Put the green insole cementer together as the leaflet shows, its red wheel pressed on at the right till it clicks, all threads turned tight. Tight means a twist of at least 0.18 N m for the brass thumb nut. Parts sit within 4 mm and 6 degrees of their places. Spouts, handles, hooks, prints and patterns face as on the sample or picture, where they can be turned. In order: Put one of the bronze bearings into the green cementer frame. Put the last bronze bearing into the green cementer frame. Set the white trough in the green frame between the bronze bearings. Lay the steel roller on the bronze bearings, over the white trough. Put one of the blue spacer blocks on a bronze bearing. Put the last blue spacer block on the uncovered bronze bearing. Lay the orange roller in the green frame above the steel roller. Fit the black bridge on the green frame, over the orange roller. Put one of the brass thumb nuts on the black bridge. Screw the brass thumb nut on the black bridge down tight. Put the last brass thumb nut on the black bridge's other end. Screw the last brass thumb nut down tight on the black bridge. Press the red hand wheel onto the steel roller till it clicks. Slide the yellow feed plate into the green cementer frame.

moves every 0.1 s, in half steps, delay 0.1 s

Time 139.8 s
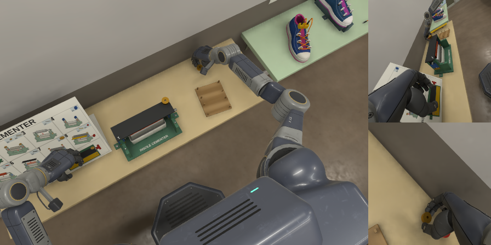C571 R524760406500600500430500572024t515525624i523565626m506562625r490540566l479539560e590692328 L413718284500600500449500414034t515478625i521429626m504429626r488428622l473426609e416703198

Rl500500497
Rm500498499r500500497
Rt500505499i500497499r500500497l501501498
Rt500506499l501501498
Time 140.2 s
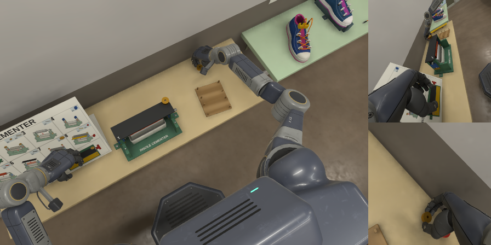C571 R524760406500600500430500572022t515526624i523564625m506562625r490540562l479539556e590692328 L413718284500600500449500414034t515478625i521429626m504429626r488428622l473426609e416703198

Rr500501498l500501498
R501494498t501506499r500501498l500501498e502490505
R501474498
R497450496502498501500
